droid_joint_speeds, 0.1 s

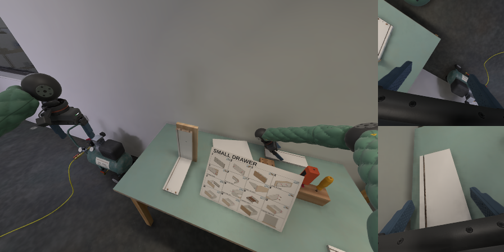R joints 80 47 -122 68 -118 90 144, 785 -668 43, -28 -74 -62, -94 35 0, 110. L joints 30 72 -14 127 87 -112 43, 563 467 423, 0 0 -100, 1 100 0, 110. Torso joints 830. Base. Camera 150 0 801, 78 0 -62, 0 -100 0

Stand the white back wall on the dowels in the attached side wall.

[-0.04, -0.03, 0.01, -0.06, 0.00, -0.03, -0.01, 0.00, 0.00, 0.00, 0.00, 0.00, 0.00, 0.00, 0.00, 0.00, 0.000, 0.000, 0.000, 0.00]
